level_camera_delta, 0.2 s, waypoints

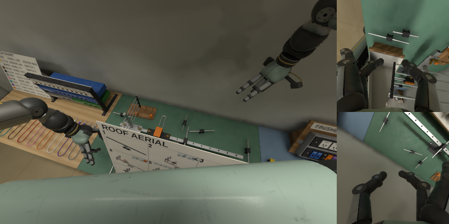R 407 431 376, 0 100 0, -92 0 -39, 26, tips 0 -23 145, 23 102 129, 0 21 146, -23 102 129. L -356 647 201, 35 93 -11, 12 7 99, 41, tips 0 30 145, 23 -93 137, 0 -29 146, -23 -103 129. Base. Camera 846, 0 85 52, 100 0 0

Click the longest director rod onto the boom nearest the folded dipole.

R501500500499500500499t500501500i500500501m500499500r500500501 L504548482500515499499t500500500i500496496m500500500r500501500 B500500501
